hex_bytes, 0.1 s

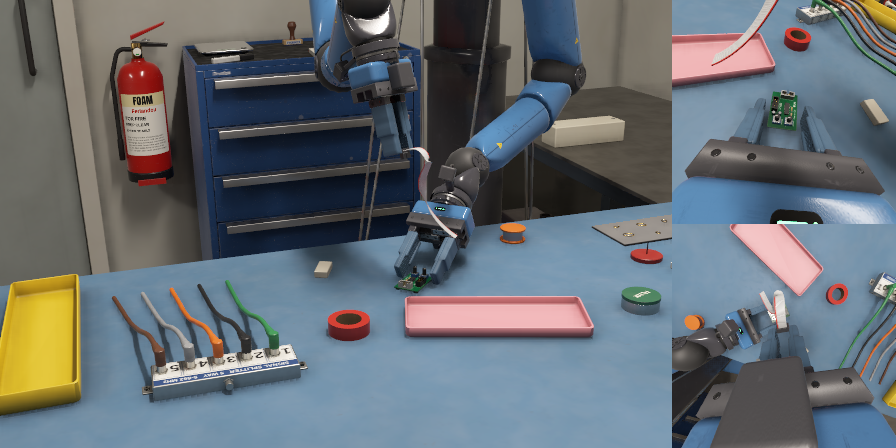R 80 305 1178, 19 95 -26, -67 -7 -74, 17. L 113 507 1183, -44 50 -74, -86 0 51, 50. Camera 525, -1 34 94, 100 3 0

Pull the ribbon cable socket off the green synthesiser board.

800800800800800800FF9800800800800800800752
